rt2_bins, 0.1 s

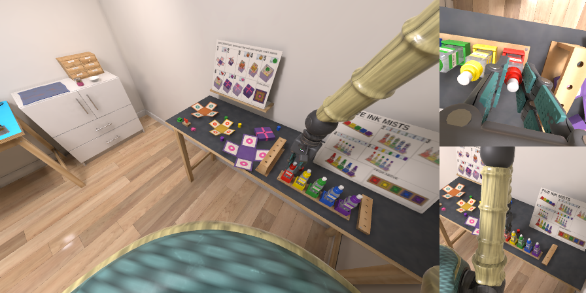R 561 -219 109, 1 0 -100, 57 82 0, 23. Camera 128 16 623, 67 14 -73, 21 -98 0

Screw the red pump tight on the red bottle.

0 128 128 128 127 128 95 255
